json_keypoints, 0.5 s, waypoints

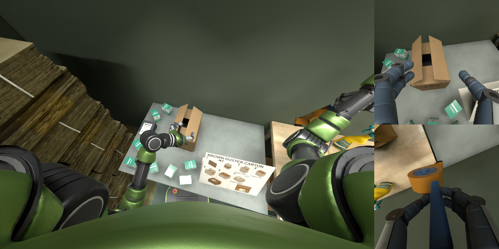R 467 -732 577, 29 -4 -96, 51 85 12, 16, tips 0 -17 145, 12 15 146, -12 17 146. L 421 13 426, 71 -28 -64, -45 -89 -10, 85, tips 0 51 146, 12 -50 147, -12 -50 147. Base. Head 0 60. Camera 100 -6 1041, 50 0 -87, 0 -100 0
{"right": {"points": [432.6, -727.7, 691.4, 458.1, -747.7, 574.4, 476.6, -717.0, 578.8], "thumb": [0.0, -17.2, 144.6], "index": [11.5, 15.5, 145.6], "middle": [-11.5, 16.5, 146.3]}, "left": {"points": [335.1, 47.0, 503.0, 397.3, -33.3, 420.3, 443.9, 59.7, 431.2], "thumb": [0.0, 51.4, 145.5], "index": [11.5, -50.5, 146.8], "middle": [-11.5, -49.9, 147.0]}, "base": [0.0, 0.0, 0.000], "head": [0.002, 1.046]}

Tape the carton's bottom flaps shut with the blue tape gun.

{"right": {"points": [495.1, -677.4, 678.5, 525.9, -685.1, 562.3, 533.9, -665.9, 565.1], "thumb": [0.0, 4.0, 135.3], "index": [11.5, -2.5, 138.4], "middle": [-11.5, 0.0, 139.7]}, "left": {"points": [385.3, 47.4, 442.0, 448.1, -23.0, 351.2, 483.5, 75.3, 360.0], "thumb": [0.0, 51.7, 145.5], "index": [11.5, -51.0, 146.8], "middle": [-11.5, -50.3, 147.0]}}
